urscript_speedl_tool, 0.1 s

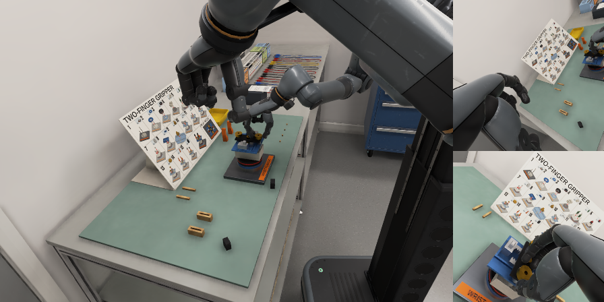R 63 497 838, -7 100 1, -94 -7 33, 27, tips 16 24 123, 25 68 124, 6 68 124, -13 40 64. L -30 197 399, 0 100 1, 65 0 -76, 32, tips 17 -13 109, 27 -79 110, 6 -44 75, -13 -40 67. Base. Camera 660, -5 55 83, 100 9 0

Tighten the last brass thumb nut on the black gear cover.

speedl(in_tool([-0.003, -0.008, -0.005, 0.06, 0.15, -1.86]), a=5) # right
rq_move(183) # right
set_thumb([0.000, 0.000, 0.000]) # right
set_index([0.000, 0.000, 0.000]) # right
set_middle([0.000, 0.000, 0.000]) # right
set_ring([0.002, 0.002, 0.014]) # right
speedl(in_tool([0.000, 0.000, 0.000, 0.00, 0.00, 0.00]), a=5) # left
rq_move(171) # left
set_thumb([0.000, 0.000, 0.000]) # left
set_index([0.000, 0.000, 0.000]) # left
set_middle([0.000, 0.000, 0.000]) # left
set_ring([0.000, 0.000, 0.000]) # left
set_base([0.000, 0.000, 0.00])
